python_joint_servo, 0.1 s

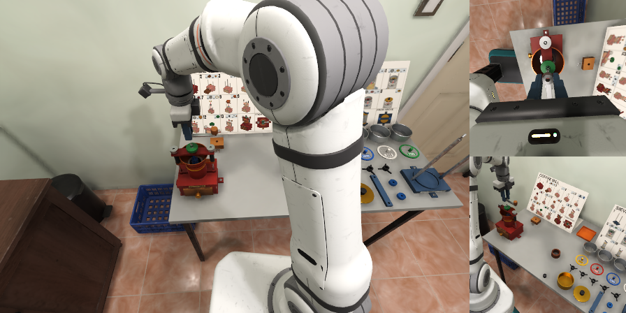R joints -40 20 99 0 62 -58, 450 335 274, 0 0 -100, 99 14 0, 21. Torso joints 485. Base. Camera 0 157 731, 63 5 -78, 8 -100 0
arm.servo_j([-0.707, 0.342, 1.723, 0.005, 1.074, -1.005])
arm.gripper.move(0.021)
torso.move(0.485)
base.move(0.000, 0.000, 0.000)

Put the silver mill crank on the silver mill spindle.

arm.servo_j([-0.707, 0.353, 1.735, 0.004, 1.053, -1.004])
arm.gripper.move(0.011)
base.move(0.000, 0.000, -0.001)
